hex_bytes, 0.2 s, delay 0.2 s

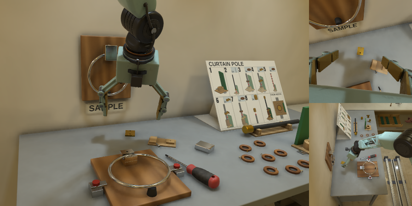R -60 291 834, -8 90 43, 100 5 8, 169. Camera 383, 2 28 96, 100 -6 0

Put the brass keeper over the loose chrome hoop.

7F87F88977DF80780509E
